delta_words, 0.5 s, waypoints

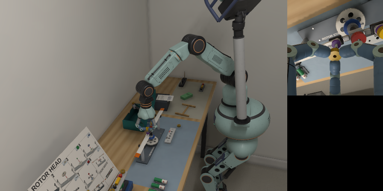R -29 897 1238, 1 100 0, 95 0 31, 16, tips 0 -17 132, 14 8 132, -13 7 132. Base. Camera 1040, -3 48 88, 100 6 0

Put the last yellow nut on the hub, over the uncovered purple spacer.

R right 2 down 8 away 1 close 14t500504498i494497496m506497496 B500500500
